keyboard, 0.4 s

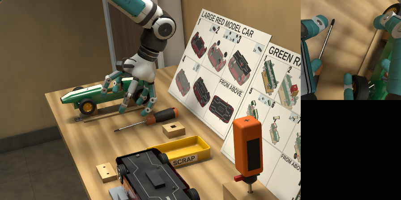R -135 552 1361, -51 86 0, 8 4 100, 113, tips 0 -66 147, 63 -20 147, 39 54 147, -41 45 147, -63 -21 147. Base. Camera 628, -4 38 92, 99 11 0

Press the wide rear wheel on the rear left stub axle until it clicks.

> d8 s23 z8 ring 2 -2 0 B 0 1 0.1
